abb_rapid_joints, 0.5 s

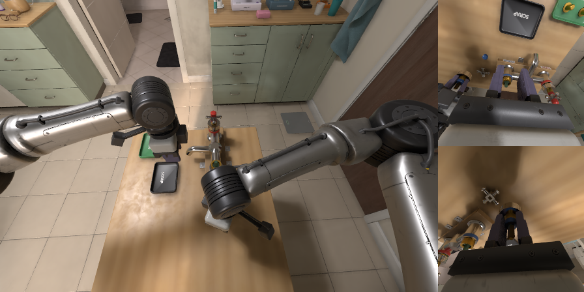R joints 95 21 -99 129 89 -81 -138, 332 -22 118, 0 0 -100, -91 42 0, 21. L joints 95 32 -87 107 96 -94 -14, 483 104 196, -1 0 -100, 100 1 -1, 28. Torso joints 304. Base. Camera 230 -4 591, 55 -4 -83, -6 -100 0
T_ROB_R: MoveAbsJ [95.2,20.7,-99.0,128.7,89.2,-81.4,-137.5], vmax, fine, tool0;
T_ROB_R: g_MoveTo 21.0;
T_ROB_L: MoveAbsJ [95.1,32.5,-87.2,107.4,96.0,-94.3,-14.3], vmax, fine, tool0;
T_ROB_L: g_MoveTo 28.2;
Set_torso [304.1];
Set_base [0.0,0.0,0.0];

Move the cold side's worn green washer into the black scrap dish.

T_ROB_R: MoveAbsJ [93.6,19.9,-100.4,131.4,86.6,-80.7,-134.2], vmax, fine, tool0;
T_ROB_R: g_MoveTo 0.7;
T_ROB_L: MoveAbsJ [91.9,16.4,-88.5,97.8,92.3,-91.9,-8.1], vmax, fine, tool0;
Set_base [0.0,0.1,0.0];
